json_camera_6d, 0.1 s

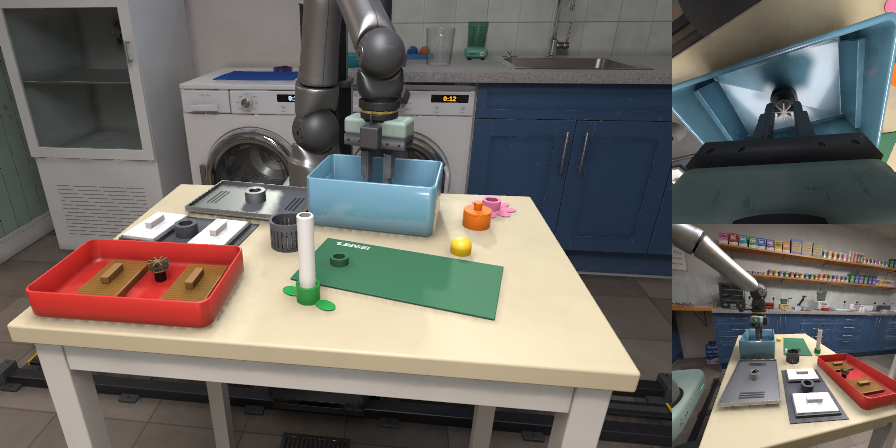R 74 -71 880, 1 91 42, 89 18 -41, 26. Camera 360, -1 -91 -41
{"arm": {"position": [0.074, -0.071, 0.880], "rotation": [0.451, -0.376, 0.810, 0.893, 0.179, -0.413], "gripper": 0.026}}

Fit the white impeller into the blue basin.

{"arm": {"position": [0.074, -0.062, 0.883], "rotation": [0.450, -0.376, 0.810, 0.893, 0.179, -0.414], "gripper": 0.000}}
